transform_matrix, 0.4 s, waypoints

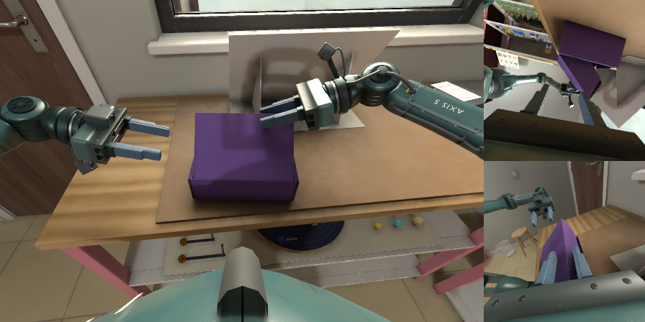R 490 -50 168, 1 94 -34, 100 -3 -5, 31. L 421 159 158, 1 -97 -25, 100 1 -1, 57. Base. Head 0 46. Camera 110 0 426, 70 0 -72, 0 -100 0
right matrix: 0.055 0.998 0.009 0.490 0.341 -0.028 0.940 -0.050 0.939 -0.048 -0.342 0.168; gripper: 0.031
left matrix: -0.010 1.000 0.011 0.421 0.254 0.013 -0.967 0.159 -0.967 -0.007 -0.254 0.158; gripper: 0.057
base: 0.000 0.000 0.000
head: 0.002 0.798

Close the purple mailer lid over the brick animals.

right matrix: 0.240 0.969 -0.056 0.493 0.339 -0.029 0.940 -0.050 0.910 -0.245 -0.335 0.157; gripper: 0.017
base: 0.001 0.000 0.000
head: 0.005 0.796
